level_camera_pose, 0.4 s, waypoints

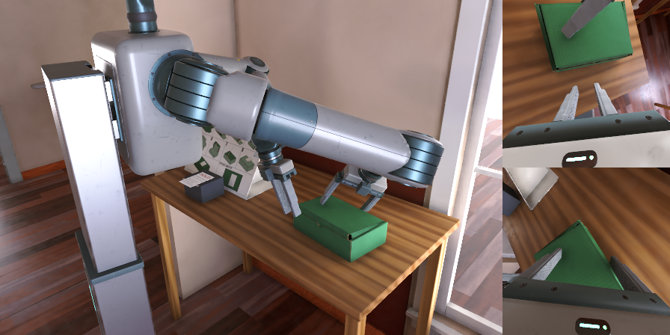R 268 653 1130, -34 85 40, 92 39 -5, 120. L 96 610 1044, 31 94 -12, 50 -27 -82, 40. Base. Camera 729, -2 41 91, 100 4 0
R567663532466585540592539495120 L524653511531594488550473418040 B500500500

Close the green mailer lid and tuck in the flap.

R568663533467586540592538494119 L512650515525586455545449427040
